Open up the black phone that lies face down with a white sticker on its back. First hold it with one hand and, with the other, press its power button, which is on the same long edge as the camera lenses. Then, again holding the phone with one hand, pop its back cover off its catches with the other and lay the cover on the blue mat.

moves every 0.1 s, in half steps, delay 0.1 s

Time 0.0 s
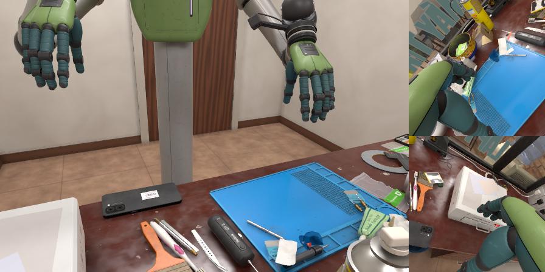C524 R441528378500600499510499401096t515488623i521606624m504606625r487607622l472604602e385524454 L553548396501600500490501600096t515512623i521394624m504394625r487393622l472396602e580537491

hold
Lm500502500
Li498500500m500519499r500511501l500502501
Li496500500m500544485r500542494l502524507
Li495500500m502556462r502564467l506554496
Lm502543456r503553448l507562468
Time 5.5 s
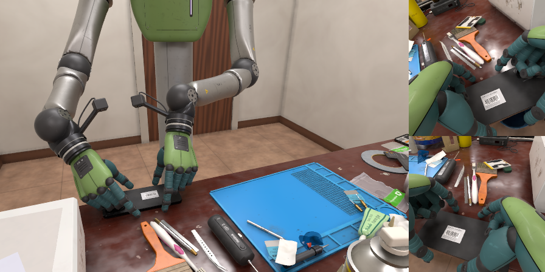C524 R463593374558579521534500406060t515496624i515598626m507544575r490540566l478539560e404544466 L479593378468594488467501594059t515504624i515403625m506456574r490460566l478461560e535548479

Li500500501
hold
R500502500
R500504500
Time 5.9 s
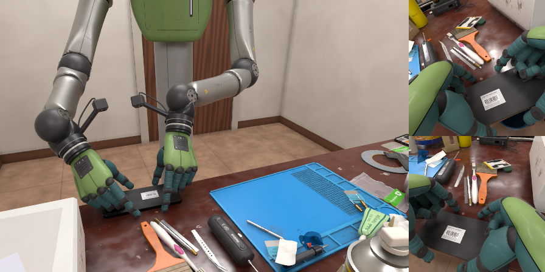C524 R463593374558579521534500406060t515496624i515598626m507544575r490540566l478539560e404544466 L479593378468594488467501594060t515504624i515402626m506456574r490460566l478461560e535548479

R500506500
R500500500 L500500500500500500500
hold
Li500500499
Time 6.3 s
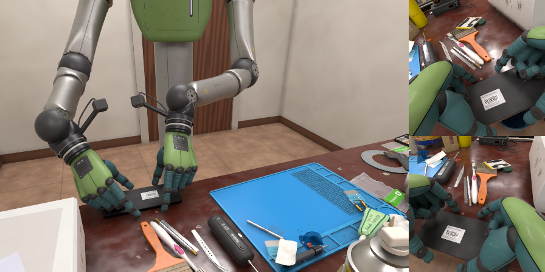C524 R463593374558579521534500406060t515496624i515598626m507544575r490540566l478539560e404544467 L479593378468594487467501594060t515504624i515402626m506456574r490460566l478461560e535548479

hold
hold
hold
R500502500 L500498500t500495500i500505500
Ri499499499 L500496500t500494500i500507500
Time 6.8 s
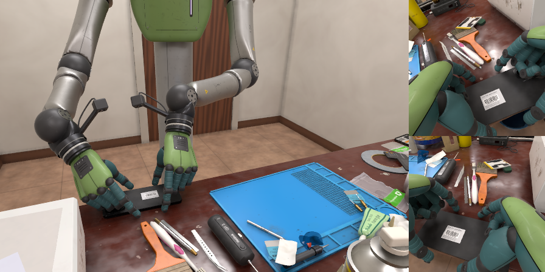C524 R463593374558579521534500406060t515496624i515598626m507544575r490540566l478539560e404544466 L479593378468594488467501594060t515504624i515402625m506456574r490460566l478461560e535548479

Li500507500
Lt500495500i500507500
R500502500i499499500 Lt500494500i500507500
Lt500499500i500502500
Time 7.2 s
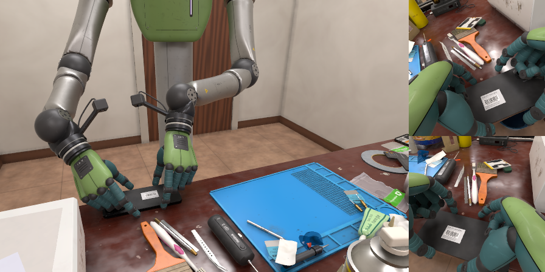C524 R463593374558579521534499406060t515496624i515598625m507544575r490540566l478539560e404544466 L479593378468594488467501594049t515498624i515411625m506456574r490460566l478461560e535548479

Lt500494501i500507501
Ri499499501 L500500500t500488501i501512501m500500497r500500497l500500497
Lt500483500i501517500l501500497
Lm500500497r500500497
Lt500488500i500512500m500500497r500500497l501499498
Lt500495500i500505500m500500497r500500497l500500498
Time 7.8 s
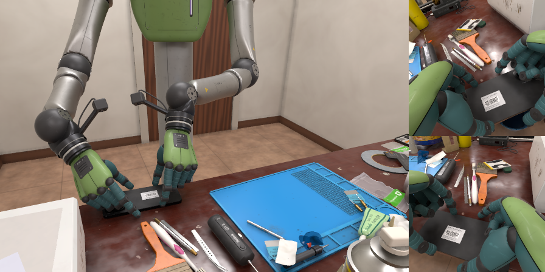C524 R463593374558579521534499406059t515496624i515597626m507544575r490540566l478539560e404544466 L478591378468594487467502594037t516490625i516419626m506456570r490460563l479460556e535548479

Lt499494499i500506499m500500497l500500498
Lt499493499i500507499m500500497r500499498l500500498
Lt499492499i500509499l500499498
Lt499490500m500499498r500499498
Lt499489500i500511499m500499498l500499498
Lt500488500i501512499m500499498r500499498
hold
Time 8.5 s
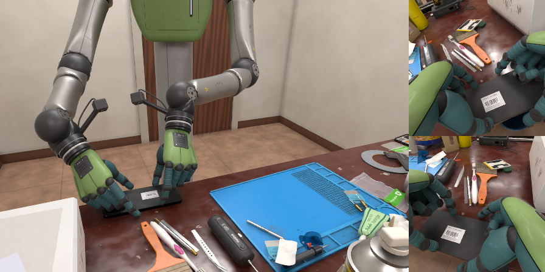C524 R463593374558579521534499406059t515496624i515597626m507544575r490540566l478539560e404544466 L478591378468594487467501594037t516489625i516419625m506455565r490459558l478459552e535548479

hold
L500502500499500498500t499490499i500510499
Ri500500499 L499496498497500499500t499500500i500499501m500501504r500501502l500500502
Lt498511500i499488501m500502508r500501504l501502506
L499496498t499514500i500483500m500501506r500502505l500501504
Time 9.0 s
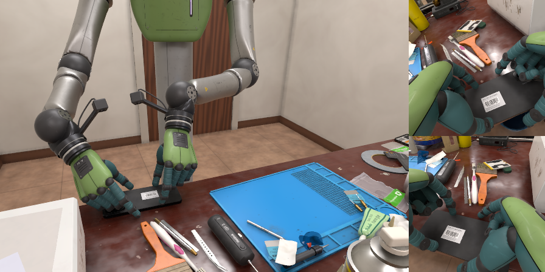C524 R463593374558579521534499406059t515496624i515597625m507544575r490540566l478539560e404544466 L478591378468594487467502594037t516489625i516419626m506456566r490459558l478459553e535548479

Lt499514499m500500506r500500503
Ri499499500 Lt500507499i500493499r500500502l500500502
Lm500500503r500500502
Ri499499501 L498502501
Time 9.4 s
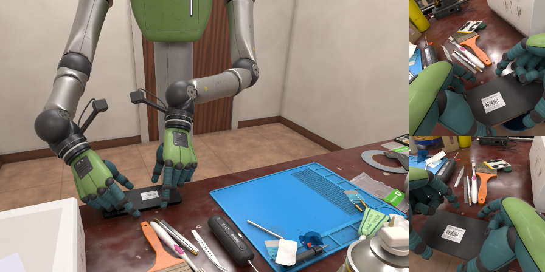C524 R463593374558579521534499406060t515496624i515598625m507544575r490540566l478539560e404544466 L478591378468594486467502594059t515504624i515402626m506456574r491460563l478460558e535548479

L501506502r500500502l500500502
L501512504502500499500r500500502
L503512501503500501500
Ri499500500 L500508500
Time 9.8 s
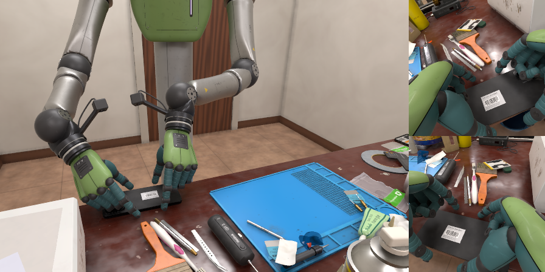C524 R463593374558579521534499406059t515496624i515597626m507544575r490540566l478539560e404544466 L478593378468594487467502594060t515504624i515402626m506456574r491460566l478460560e535548479

hold
L501502502
hold
hold
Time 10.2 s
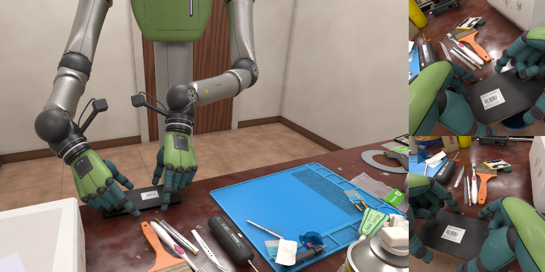C524 R463593374558579521534499406059t515496624i515597626m507544575r490540566l478539560e404544467 L479593379468594487467501594060t515504624i515402626m506456574r491460566l478460560e535548479

L501500497t500496500i500502500
L501500497502502499500t500494500i500504500
Lt500494500i500504500
L500500500500500500500t500494500i500504500
Lt500494500i500504500
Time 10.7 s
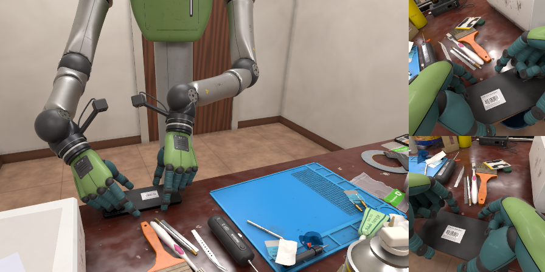C524 R463593374558579521534499406059t515496624i515597626m507544575r490540566l478539560e404544467 L479593378468594488468501595052t515499624i515406626m506456574r491460566l478460560e535548479

Lt500499500i500504500
Ri499500499 Li500504500
Lt500495500i500502500
Lt500489501i500508501m500500498r499500498l501500498
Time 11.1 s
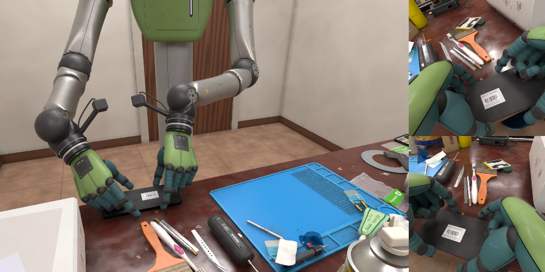C524 R463593374558579521534499406059t515496624i515597625m507544575r490540566l478539560e404544467 L479593378468594488468501595049t515497624i515409625m506456574r491460566l478460560e535548479

Lt500483500i500513501m500500497r500500497
Lt501484500i501515501m500500497l501500497
Li501515500m500500497r500500497
Lm500500497r500500497l501500498
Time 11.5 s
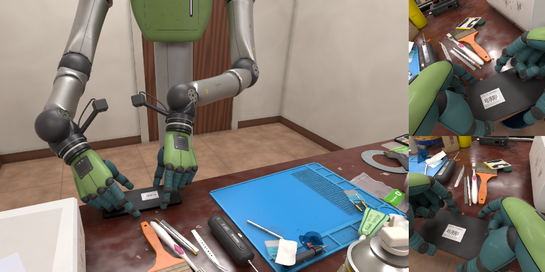C524 R463593374558579521534499406060t515496624i515598625m507544575r490540566l478539560e404544466 L479593378468594488468501595046t515494625i515410626m506456571r490460563l479460557e535548479

Ri499499501 Lm500500497l500500498
Lm500500497r500500497l500500498
R499502503503502501500
R498504505503504501500 Lm500500497r500499497l500499498
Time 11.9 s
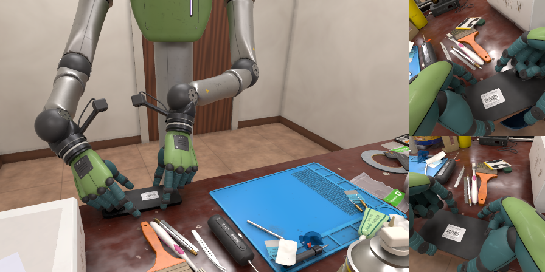C524 R463593374558579521534499406059t515496624i515597626m507544575r490540566l478539560e404544466 L479593378468594488468501595046t515494625i516410626m506456568r490460560l479460555e535548479

R496504508
R497502510 Lm500500497l500499498
R497502510 Lr499499498l500499498
R496502508
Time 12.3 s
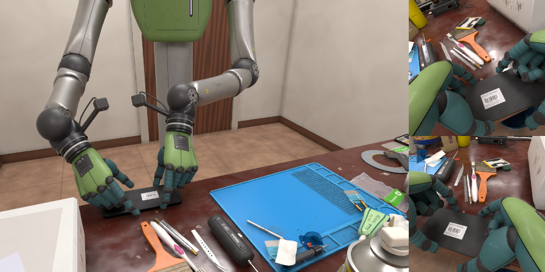C524 R463593376558579520533500405061t515496624i515600625m507544575r490540566l478539560e403545469 L479593378468594488468501595046t515494625i516410626m506456564r490459557l478459552e535548479

R496502508i499496500 Lm500499498r499499499
R496502508i499495501
R499502503i499494501 Lr500498500
R502502495i499492501
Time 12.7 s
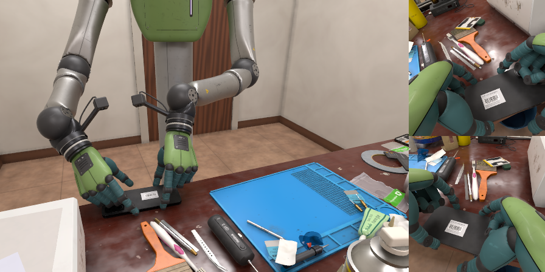C524 R462593377558579520533500405062t515496624i515602624m507544575r490540566l478539560e402546470 L479593378468594488468501595047t515494625i516410626m506455563r490459556l478458551e535548479

R506502492i499492501
R508502491i499493501
R508504491
R509504495i500496501
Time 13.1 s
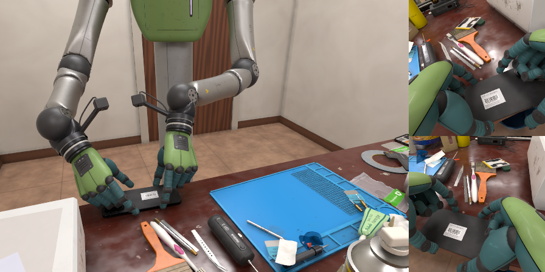C524 R463593375558579520533500405058t515496624i514595625m507544575r490540566l478539560e403545468 L479593378468594488468501595047t515494625i516410626m506455562r490457556l478459551e535548479

R513504500i500499501
R514504504
R514504504i500501500
R514504504
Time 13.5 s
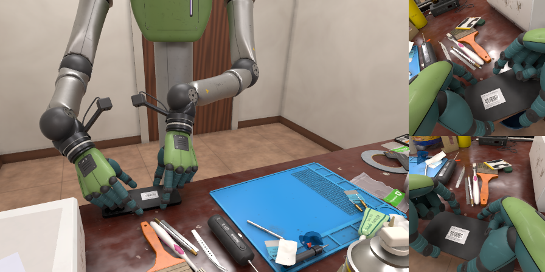C524 R465593375558579520532500405058t515496624i515595626m507544575r490540566l478539560e404545468 L479593378468594488468501595047t515494625i516410626m506455562r490457556l478459551e535548479

R513504502i500501500
R509504501i499501500
hold
hold
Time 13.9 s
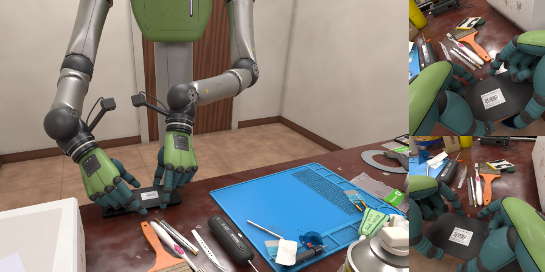C524 R467593375558579520532500405059t515496624i515596626m507544575r490540566l478539560e405545468 L479593378468594488468501595047t515494625i516410626m506455562r490457556l478459551e535548479

R503504501500502500500t500505500i500498499 Lt501490500i500509500
Rt500506500 Lt500498500i500502500
R500502500503502501500t500506500i500497499 Lt500501500i500499500
Rt499506500i499494500 L500502500499500498500t500501500i500499500
Rt499506500i499492500 L504500501501500491500t500501500i500498500
